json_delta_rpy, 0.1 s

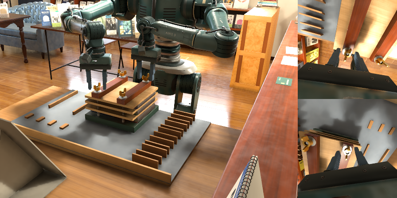R 527 -52 165, 0 0 -100, 46 -89 0, 44. L 348 62 164, 0 0 -100, 4 -100 0, 44. Base. Camera 1404 589 603, -82 -40 -42, -44 90 2

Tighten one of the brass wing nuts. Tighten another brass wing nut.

{"right": {"position": {"x": 0.3, "y": 0.8, "z": -0.3}, "grip": 0.03}, "left": {"position": {"x": 0.9, "y": -0.4, "z": 0.9}, "grip": 0.04}}
